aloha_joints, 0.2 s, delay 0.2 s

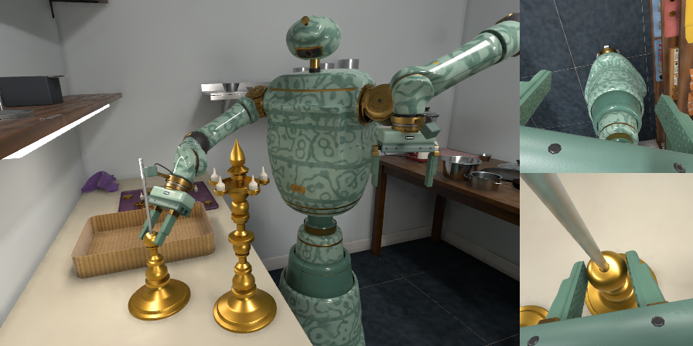R joints 69 16 -70 76 49 -75 -107, 670 -54 171, 70 12 -71, 17 -98 0, 41. L joints 25 124 -21 144 134 -78 95, 256 365 284, -1 -1 -100, 57 -82 0, 110. Torso joints 357. Base. Camera 1003 593 523, -71 -64 -28, -66 75 -3
[0.438, 2.156, -0.365, 2.513, 2.333, -1.364, 1.650, 1.00, 1.211, 0.275, -1.222, 1.334, 0.861, -1.315, -1.872, 0.37, 0.357, 0.000, 0.000, 0.000]

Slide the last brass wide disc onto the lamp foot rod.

[0.439, 2.157, -0.364, 2.515, 2.333, -1.364, 1.651, 1.00, 1.201, 0.304, -1.215, 1.404, 0.875, -1.355, -1.838, 0.48, 0.357, 0.000, 0.000, 0.000]
